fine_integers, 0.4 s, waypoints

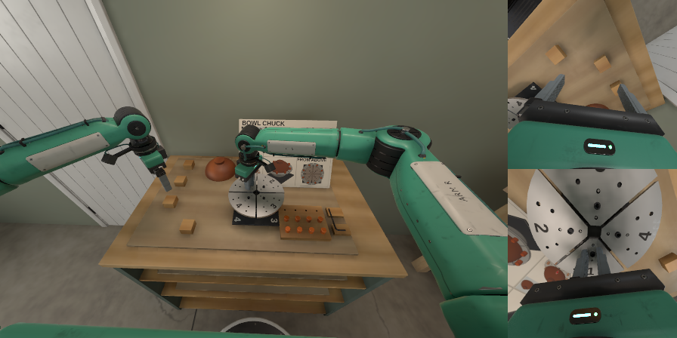R 596 37 113, 0 1 -100, -87 50 0, 16. L 546 342 186, -1 0 -100, 70 71 0, 104. Base. Camera 140 5 603, 75 3 -66, 3 -100 0
59582,3717,11315,-15693,27165,64,1632,54567,34205,18626,-11856,-29022,14,10433,0,0,0

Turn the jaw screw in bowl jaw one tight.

59584,3737,11359,-15681,27164,72,33,54551,34133,18658,-12054,-28963,-33,10433,-4,14,1
